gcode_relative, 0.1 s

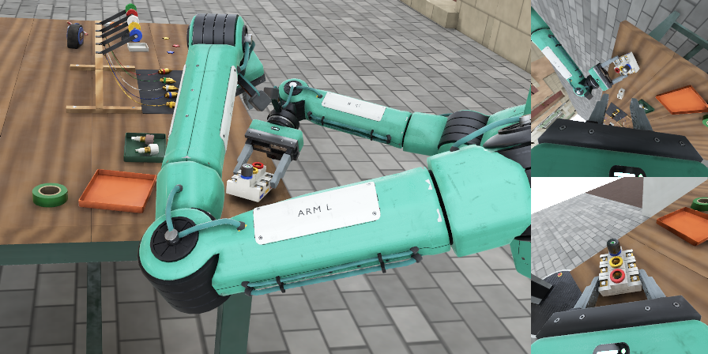R 706 2 32, -29 80 -52, 94 35 0, 70. L 652 134 221, 33 -58 -75, 39 80 -45, 40. Camera -167 980 657, 59 -68 -43, -72 -68 9

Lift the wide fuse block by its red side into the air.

T1 G91 G1 X-0.6 Y0.7 Z9.6 A-1.5 B-2.0 C-1.5 S57.8
T2 G91 G1 X1.2 Y-0.7 Z-1.4
